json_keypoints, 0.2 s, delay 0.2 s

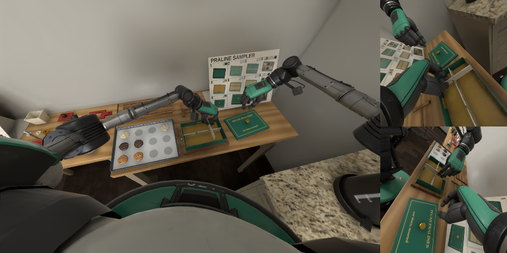R 533 -209 150, 0 -1 -100, -18 98 -1, 4, tips 15 34 125, 16 61 126, 6 44 74, -10 40 66, -21 39 59. L 452 -32 97, -3 -7 -100, -33 94 -6, 0, tips 16 -40 124, 24 -54 125, 7 -53 125, -10 -42 56, -22 -41 51. Base. Head 8 56. Camera 73 10 611, 55 8 -83, 14 -99 0
{"right": {"points": [533.3, -208.0, 270.1, 535.0, -220.6, 150.2, 530.7, -197.1, 150.0], "thumb": [14.9, 33.6, 124.7], "index": [16.1, 61.2, 125.7], "middle": [6.5, 43.7, 74.5], "ring": [-9.7, 40.3, 65.7], "little": [-21.2, 39.3, 59.2]}, "left": {"points": [455.7, -23.4, 217.0, 448.7, -23.0, 96.8, 455.3, -41.8, 98.0], "thumb": [15.6, -40.3, 123.7], "index": [24.0, -53.6, 125.0], "middle": [6.6, -52.9, 125.3], "ring": [-10.3, -41.9, 56.2], "little": [-21.7, -41.3, 51.4]}, "base": [0.0, 0.0, 0.000], "head": [0.139, 0.971]}

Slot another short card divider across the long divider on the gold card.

{"right": {"points": [533.2, -207.8, 270.2, 534.9, -220.6, 150.3, 530.6, -196.8, 150.2], "index": [16.0, 61.3, 125.7], "middle": [5.7, 43.5, 73.9], "ring": [-9.8, 40.5, 65.7], "little": [-20.9, 39.2, 59.2]}, "left": {"points": [455.3, -22.1, 207.4, 448.3, -22.1, 87.2, 455.0, -41.4, 88.6], "thumb": [16.3, -54.3, 118.6], "index": [22.3, -45.7, 122.1], "middle": [5.8, -44.5, 121.3], "ring": [-10.5, -42.1, 55.8], "little": [-21.0, -40.5, 52.2]}, "base": [0.0, 0.2, 0.000]}
